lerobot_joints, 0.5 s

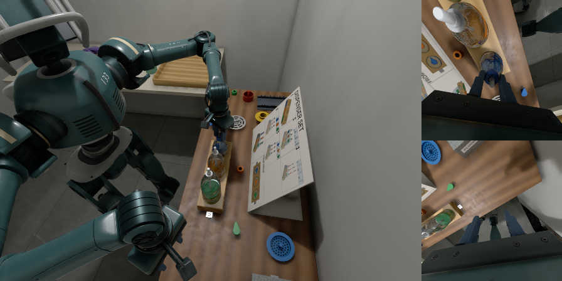R joints 92 45 -78 91 -88 103 50, 500 -238 1105, 0 1 -100, -8 -100 -1, 52. L joints 87 54 -93 113 -94 85 126, 417 223 983, 0 0 -100, -92 39 0, 30. Torso joints 455. Base. Camera 661 -300 1624, -31 57 -76, 90 43 -5
{"right_j1.pos": 91.9, "right_j2.pos": 45.2, "right_j3.pos": -77.8, "right_j4.pos": 90.7, "right_j5.pos": -88.2, "right_j6.pos": 103.2, "right_j7.pos": 50.4, "right_grip.pos": 48, "left_j1.pos": 86.8, "left_j2.pos": 54.2, "left_j3.pos": -93.5, "left_j4.pos": 113.3, "left_j5.pos": -94.2, "left_j6.pos": 85.4, "left_j7.pos": 126.2, "left_grip.pos": 27, "t1.pos": 454.9, "forward.pos": 0.0, "left.pos": 0.0, "turn_left.pos": 0.0}

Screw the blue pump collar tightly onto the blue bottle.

{"right_j1.pos": 91.8, "right_j2.pos": 45.2, "right_j3.pos": -77.9, "right_j4.pos": 90.8, "right_j5.pos": -88.3, "right_j6.pos": 103.0, "right_j7.pos": 50.4, "right_grip.pos": 48, "left_j1.pos": 87.9, "left_j2.pos": 54.6, "left_j3.pos": -95.3, "left_j4.pos": 113.8, "left_j5.pos": -94.6, "left_j6.pos": 84.2, "left_j7.pos": 62.5, "left_grip.pos": 23, "t1.pos": 456.1, "forward.pos": 0.1, "left.pos": 0.3, "turn_left.pos": 0.0}
